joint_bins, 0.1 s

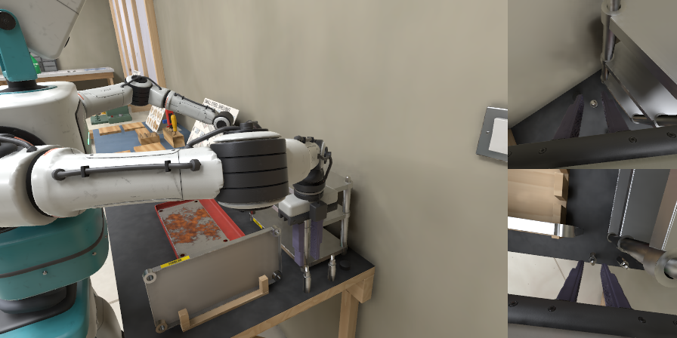R joints 94 31 -110 76 97 -74 -48, 547 -197 108, 0 0 -100, 100 3 0, 34. L joints 96 39 -120 75 95 -36 12, 663 236 115, 46 -21 -86, -42 -91 0, 36. Torso joints 384. Base. Camera 192 -678 582, 39 84 -38, 89 -44 -5

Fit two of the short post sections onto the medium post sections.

128 128 128 128 128 128 128 69 128 128 128 128 128 128 128 71 128 128 128 128
